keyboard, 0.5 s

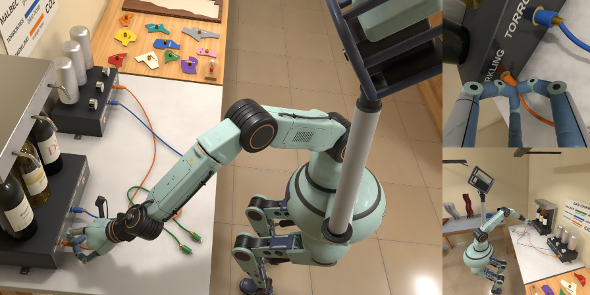R -277 1011 505, -76 65 6, 65 76 -4, 3, tips 0 -8 130, 10 3 134, -10 2 134. Base. Camera 1831, 9 75 66, 99 -12 0

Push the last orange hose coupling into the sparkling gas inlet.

> a6 r1 w1 x3
